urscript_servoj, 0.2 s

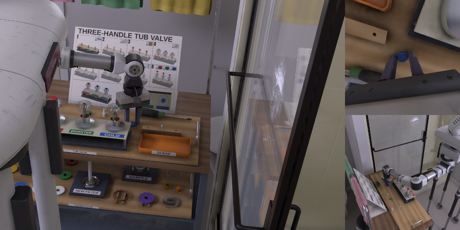R joints -5 89 98 90 91 83 73, 665 -354 869, 0 0 -100, -37 93 0, 29. Torso joints 670. Base. Camera -644 -339 1700, 85 -10 -52, -8 -99 7
servoj([-0.0911, 1.5546, 1.7020, 1.5782, 1.5847, 1.4440, 1.2752])
rq_move(188)
set_torso([0.670])
set_base([0.000, 0.000, 0.0000])

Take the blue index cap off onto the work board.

servoj([-0.0915, 1.5539, 1.7024, 1.5787, 1.5853, 1.4430, 1.2753])
rq_move(167)
